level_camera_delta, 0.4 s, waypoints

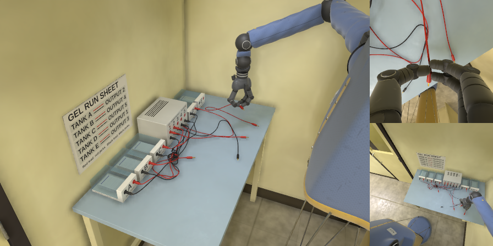R 289 861 1457, 1 100 0, 92 -1 40, 0, tips 0 -14 158, 15 5 160, -15 10 160. Base. Camera 1016, -1 55 83, 100 2 0

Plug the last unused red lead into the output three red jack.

R439485481499570496500t500505497i500496498m500495498 B500500500
